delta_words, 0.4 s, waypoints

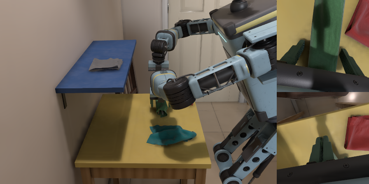R 84 622 1403, -3 100 -1, 100 3 -7, 4. L 88 692 1261, 1 90 44, 100 1 -6, 82. Base. Camera 715, -2 44 90, 100 5 0

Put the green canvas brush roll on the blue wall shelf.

R right 0 tipaway 0 L down 6 away 3 tipaway 0 B500500500
